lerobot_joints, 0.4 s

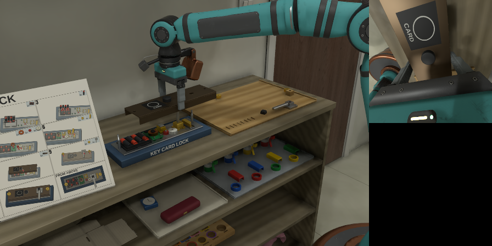R joints -15 10 88 0 81 121, 742 179 130, 0 0 -100, 96 -28 0, 90. Base. Camera 32 1051 592, 54 -72 -43, -81 -59 -4
{"j1.pos": -14.8, "j2.pos": 10.5, "j3.pos": 88.3, "j4.pos": -0.1, "j5.pos": 81.2, "j6.pos": 121.3, "grip.pos": 82, "forward.pos": 0.0, "left.pos": 0.0, "turn_left.pos": 0.0}

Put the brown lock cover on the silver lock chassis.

{"j1.pos": -19.0, "j2.pos": 13.8, "j3.pos": 86.1, "j4.pos": -0.1, "j5.pos": 80.1, "j6.pos": 126.8, "grip.pos": 71, "forward.pos": 0.0, "left.pos": -0.2, "turn_left.pos": 0.0}
